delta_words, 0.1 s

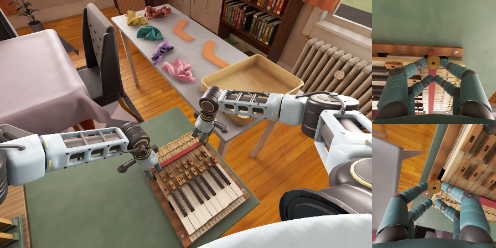R 70 645 436, -7 100 4, -56 0 -83, 21, tips 19 -18 131, 19 19 131, -19 8 128, -19 -11 128. L -129 645 288, 6 100 4, -59 0 81, 20, tips 18 17 130, 19 -19 131, -19 -8 128, -19 7 128. Base. Camera 729, 0 79 61, 100 0 0

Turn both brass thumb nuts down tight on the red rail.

R right 8 away 7 cw 36 close 15t500507498i500489496m500498499r500502499 L right 2 near 11 cw 36 close 15t500495499i500513496m500500500r500500500 B500500500
